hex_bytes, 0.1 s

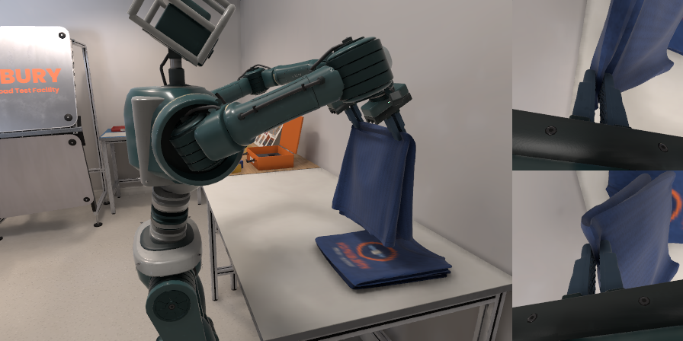R 376 153 851, 52 84 16, -81 54 -22, 7. L 327 151 1051, 53 83 15, -80 55 -22, 7. Base. Camera 581, 0 28 96, 100 1 0

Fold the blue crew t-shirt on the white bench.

82E7B283C8547FE80AF638357A384485A7FE80DF26800800800
